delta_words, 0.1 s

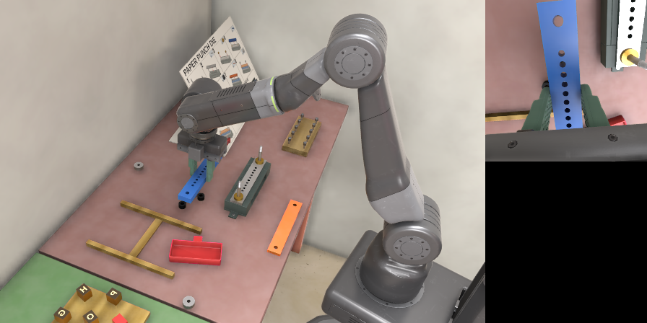R -47 799 882, 0 100 0, 93 0 -37, 33. Base. Camera 908, 5 65 76, 100 -7 0

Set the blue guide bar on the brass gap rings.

R right 50 up 12 away 24 tipaway 0 close 10 B500500500
